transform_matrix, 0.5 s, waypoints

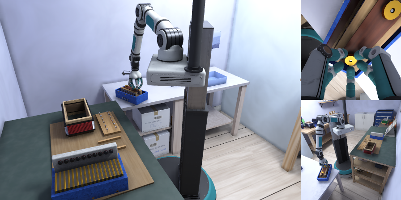R 340 -467 779, 0 1 -100, -81 -59 0, 27, tips 0 -24 146, 21 -4 145, 13 15 144, -13 17 145, -23 -5 146. Base. Camera 36 1231 1510, 10 -89 -44, -99 -10 -1
matrix: 0.586 -0.811 -0.002 0.340 -0.811 -0.586 0.008 -0.467 -0.007 -0.003 -1.000 0.779; gripper: 0.027; thumb: 0.000 -0.024 0.146; index: 0.021 -0.004 0.145; middle: 0.013 0.015 0.144; ring: -0.013 0.017 0.145; little: -0.023 -0.005 0.146
base: 0.000 0.000 0.000

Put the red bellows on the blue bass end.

matrix: 0.585 -0.811 -0.003 0.341 -0.811 -0.585 0.008 -0.466 -0.008 -0.003 -1.000 0.801; gripper: 0.036; thumb: 0.000 -0.026 0.147; index: 0.024 -0.007 0.146; middle: 0.015 0.021 0.147; ring: -0.015 0.021 0.147; little: -0.024 -0.008 0.147
